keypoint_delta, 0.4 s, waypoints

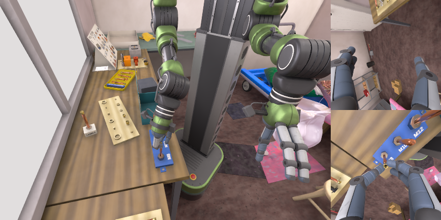R -6 479 362, 0 100 8, 49 -7 87, 7, tips 0 -11 146, 12 10 144, -12 16 146. L 261 329 194, -13 71 -70, 13 71 69, 126, tips 0 75 145, 12 -74 147, -12 -74 147. Base. Camera 601, 1 65 76, 100 -1 0

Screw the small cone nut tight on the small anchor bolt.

R487500501509499512523500472t500505498i500493497m500500500 L500500500 B500500500
